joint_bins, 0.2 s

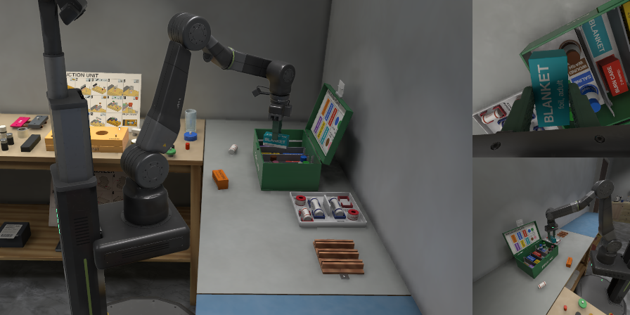R joints -12 29 78 0 73 55, 558 36 1013, 0 -1 -100, 69 73 0, 39. Torso joints 408. Base. Camera -279 -1318 1642, 41 81 -42, 90 -43 4

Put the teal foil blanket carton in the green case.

116 136 109 129 138 112 84 128 128 128 128
